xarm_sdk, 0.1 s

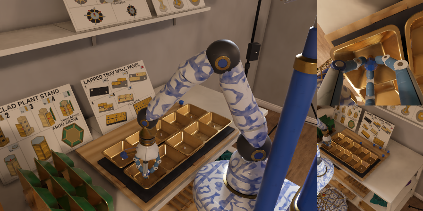R 367 209 74, 2 2 -100, 63 -77 0, 24, tips 0 -19 146, 19 10 146, -17 10 145. Base. Camera -183 722 810, 60 -63 -50, -72 -69 1
arm.set_servo_cartesian([366.8, 208.9, 73.7, -179.9, -1.7, 39.4])
arm.set_gripper_position(144)
arm.move_thumb(0.0, -18.8, 145.7)
arm.move_index(18.7, 10.3, 145.9)
arm.move_middle(-16.9, 10.3, 145.4)
base.move(0.0, 0.0, 0.0)

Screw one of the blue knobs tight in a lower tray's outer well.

arm.set_servo_cartesian([367.3, 209.9, 72.5, -179.6, -2.1, 10.3])
arm.set_gripper_position(55)
arm.move_thumb(1.0, -6.2, 139.9)
arm.move_index(0.9, 0.8, 136.8)
arm.move_middle(-1.9, 1.4, 137.5)
